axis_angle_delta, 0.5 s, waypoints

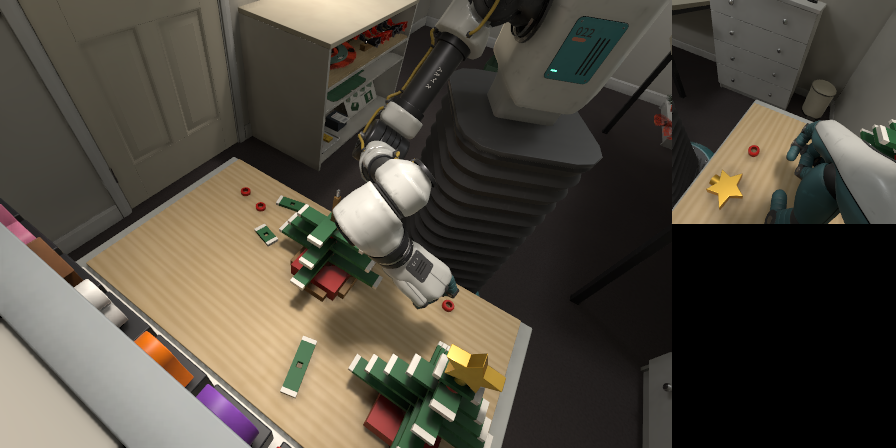R 428 -227 134, -34 15 -93, 44 90 -2, 22, tips 16 21 107, 17 73 108, 6 44 74, -10 40 66, -21 39 59. Base. Camera 752 -394 637, -64 0 -77, -13 99 11

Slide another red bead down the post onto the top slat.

position: -1.8 9.2 -9.2; rotation: 0.82 -0.58 0.02 0.7; gripper: 2.2; thumb: 0.0 0.0 0.0; index: 0.1 0.1 0.0; middle: 0.0 -0.1 0.0; ring: 0.0 0.0 0.0; little: 0.0 0.0 0.0
base: 0.0 0.0 0.0
